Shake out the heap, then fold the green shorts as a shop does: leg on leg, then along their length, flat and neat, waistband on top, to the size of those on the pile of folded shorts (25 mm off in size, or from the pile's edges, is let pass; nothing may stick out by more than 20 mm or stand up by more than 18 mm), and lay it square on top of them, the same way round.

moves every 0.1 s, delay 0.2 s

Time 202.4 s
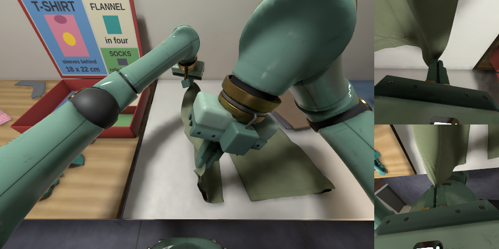C550 R507563277469593481595531496004e581554300 L503586378509590542404496528004e450552303 E500550

hold
hold
hold
hold
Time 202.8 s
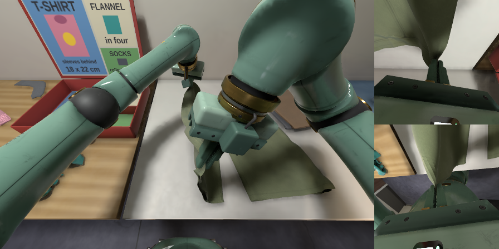C550 R507563277469593480595531496004e581554300 L503586378509590542404496528004e450552303 E500550

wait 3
B500496500
B500486500
B501474500
L504499499500500500500 B501463500
B501455500
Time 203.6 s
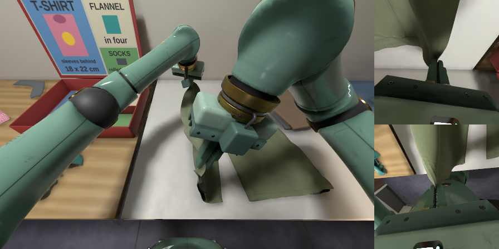C550 R507563277469593480595531496004e584554300 L503586378509590542404497528004e453552303 E500550

B501447500
B502443500
B502442500
B501443499
